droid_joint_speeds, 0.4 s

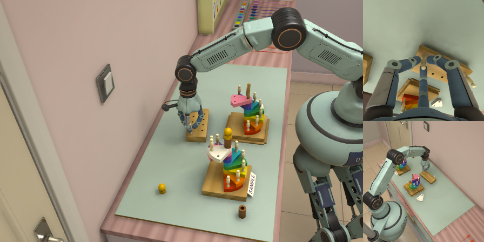R joints 112 53 71 11 60 94, -259 -586 72, 0 0 -100, -85 53 0, 15, tips 0 -15 147, 14 8 147, -13 8 147. Torso joints 205. Base. Camera 797 -948 978, -75 23 -62, 35 94 -7

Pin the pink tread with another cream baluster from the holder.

[0.00, 0.00, 0.00, 0.00, 0.00, 0.00, 1.00, 0.000, 0.011, 0.000, -0.013, -0.008, -0.003, 0.014, -0.007, -0.003, 0.000, 0.000, 0.000, 0.000]
